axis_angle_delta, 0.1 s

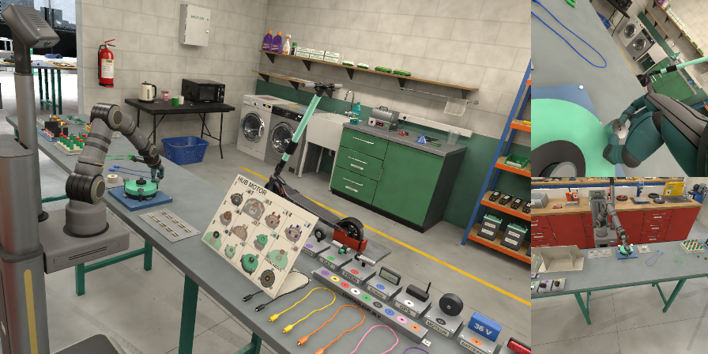R 488 243 67, 0 0 -100, 91 40 0, 11, tips 14 22 91, 14 55 92, 6 38 53. Base. Camera -422 -1215 773, 71 61 -34, 68 -71 15

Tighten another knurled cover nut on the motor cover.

position: -0.1 0.0 0.0; rotation: -0.02 -0.02 -1.00 18.0; gripper: 0.0; thumb: 0.4 2.5 -1.4; index: 0.6 -2.4 -1.7; middle: 0.0 0.0 0.0
base: 0.0 0.0 0.0
